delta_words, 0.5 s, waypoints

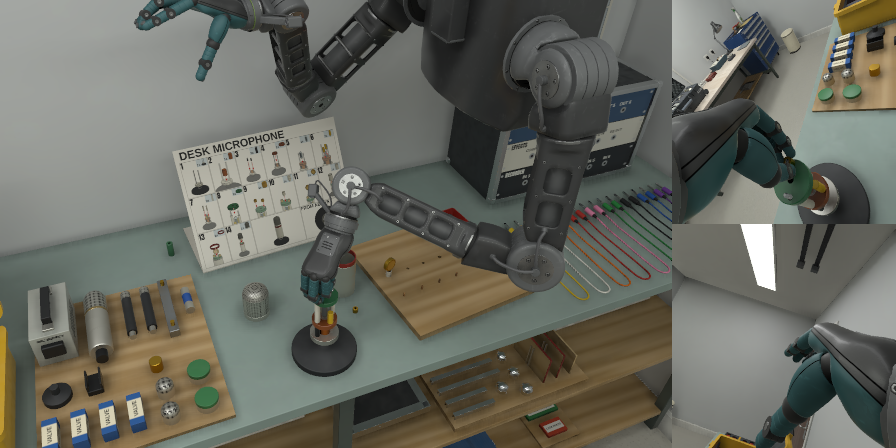R -251 380 926, -57 57 -59, -59 -79 -19, 96, tips 15 -12 123, 21 106 124, 4 106 125, -13 107 122. L -19 826 828, 0 100 1, 45 -1 89, 4, tips 15 -36 124, 24 -57 125, 6 -53 124, -10 -40 63. Base. Camera 1009, 1 62 78, 100 -2 0

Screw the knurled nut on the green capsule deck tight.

R right 0t500500500 L left 2 up 1 near 1 tipnear 1 cw 58 close 4t501490497i499506498m500502499r500499495 B500500500
